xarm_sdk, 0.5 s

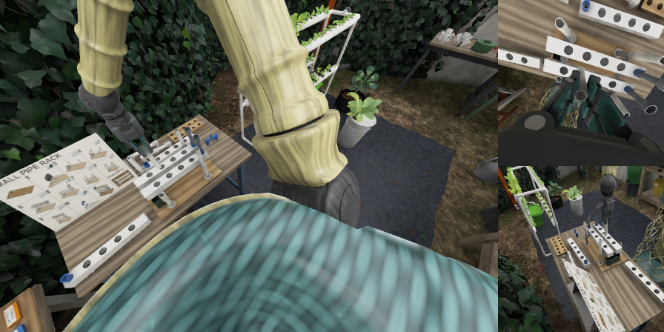R 681 -141 342, 1 -1 -100, -12 -99 0, 15. Base. Camera 93 -57 852, 34 -44 -83, -80 -60 0
arm.set_servo_cartesian([680.5, -141.2, 342.0, 179.7, -0.5, -6.9])
arm.set_gripper_position(116)
base.move(0.0, 0.0, 0.0)

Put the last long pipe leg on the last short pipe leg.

arm.set_servo_cartesian([610.7, -65.1, 318.7, 179.8, -0.2, -6.9])
arm.set_gripper_position(0)
